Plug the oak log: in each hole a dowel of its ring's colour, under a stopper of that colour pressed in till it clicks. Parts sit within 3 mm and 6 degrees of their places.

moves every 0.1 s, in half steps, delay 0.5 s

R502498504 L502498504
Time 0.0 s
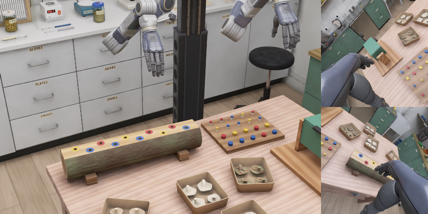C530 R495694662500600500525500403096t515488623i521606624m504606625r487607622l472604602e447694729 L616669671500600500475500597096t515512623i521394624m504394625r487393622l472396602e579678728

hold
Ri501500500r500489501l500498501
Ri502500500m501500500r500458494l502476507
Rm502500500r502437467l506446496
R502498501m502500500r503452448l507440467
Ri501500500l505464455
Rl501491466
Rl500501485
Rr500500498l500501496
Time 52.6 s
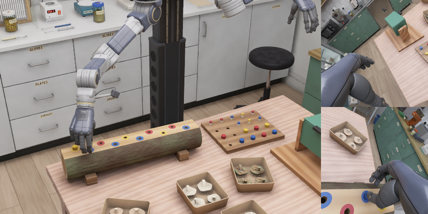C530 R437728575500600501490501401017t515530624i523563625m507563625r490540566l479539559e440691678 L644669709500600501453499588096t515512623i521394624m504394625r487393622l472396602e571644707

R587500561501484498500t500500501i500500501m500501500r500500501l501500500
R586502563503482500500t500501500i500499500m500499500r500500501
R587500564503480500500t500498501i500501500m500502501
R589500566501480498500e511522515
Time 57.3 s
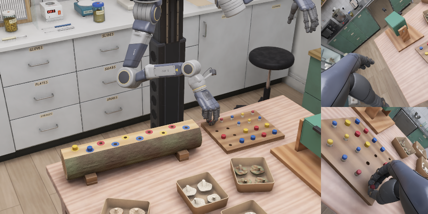C530 R550754657500600501562500421004t515537624i524557625m506556625r490540565l479539559e463726703 L645669710500600500453500588096t515512623i521394624m504394625r487393622l472396602e571644707

R493424499e502476452
R476414488499502502500e498472453
R456416475500506500500r499501499l500500499e487470460
R439428464500508500500t500505499
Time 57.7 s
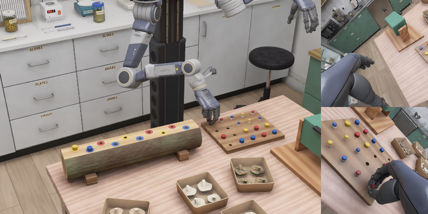C530 R550751657500600500562500421004t515537624i523557625m506556625r490540561l479539556e463725701 L645669710500600500453500588096t515512623i521394624m504394625r487393622l472396602e571644707

R426442455500512500500i499497499l500501499
R418454451500516500500t500506498r500501499l500501499
R414464450500518500500r500501498e462484501
R412472449500520500500i499496499m500497499l501500499e462484504
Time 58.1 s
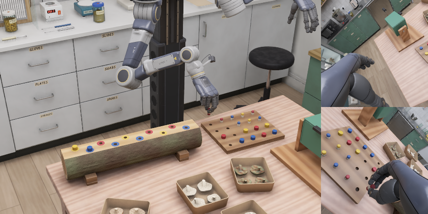C530 R545734654500600500560500420004t515537624i524557625m506556625r490541560l479540555e462720692 L645669710500600500453500588096t515512623i521394624m504394625r487393622l472396602e571644707

R411476447499522502500t501505498e467486508
R411480447499522502500e472488508
R412484446500524500500e474488506
R412488446500526500500e475486505
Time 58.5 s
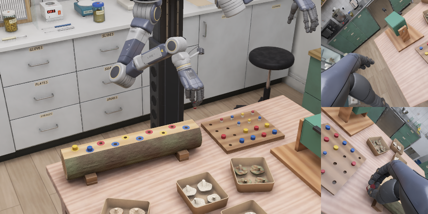C530 R527723643500600500551500414004t515538624i524557625m506556625r490542559l478541553e454716691 L644669710500600500453500588096t515512623i521394624m504394625r487393622l472396602e571644707

R411488447499526502500
R411490447499524502500
R411492447500524500500
R411496447500524500500e480482496
